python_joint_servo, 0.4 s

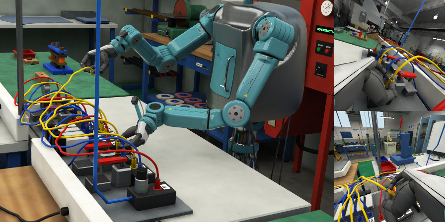R joints 51 14 -39 94 14 -74 87, 624 -52 234, 33 59 -74, 87 -49 0, 2, tips 19 35 106, 20 58 107, 7 45 63. L joints 26 9 -31 75 -54 -77 161, 595 290 73, 90 17 -39, 18 -98 -1, 3, tips 19 -34 107, 18 -58 108, 7 -45 63. Torso joints 385. Base. Camera 905 1760 633, -29 -91 -28, -96 29 6
right.servo_j([0.886, 0.241, -0.687, 1.639, 0.252, -1.286, 1.516])
right.gripper.move(0.002)
right.move_thumb(0.019, 0.035, 0.106)
right.move_index(0.020, 0.058, 0.107)
right.move_middle(0.007, 0.045, 0.063)
left.servo_j([0.448, 0.149, -0.539, 1.305, -0.936, -1.346, 2.815])
left.gripper.move(0.003)
left.move_thumb(0.019, -0.034, 0.107)
left.move_index(0.018, -0.058, 0.108)
left.move_middle(0.007, -0.045, 0.063)
torso.move(0.385)
base.move(0.000, 0.000, 0.000)

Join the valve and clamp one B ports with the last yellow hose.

right.servo_j([0.886, 0.241, -0.686, 1.637, 0.252, -1.285, 1.515])
right.gripper.move(0.000)
right.move_thumb(0.020, 0.045, 0.100)
right.move_index(0.021, 0.050, 0.103)
left.servo_j([0.452, 0.143, -0.542, 1.275, -0.942, -1.336, 2.832])
left.gripper.move(0.000)
left.move_thumb(0.020, -0.052, 0.097)
left.move_index(0.021, -0.042, 0.097)
left.move_middle(0.007, -0.045, 0.064)
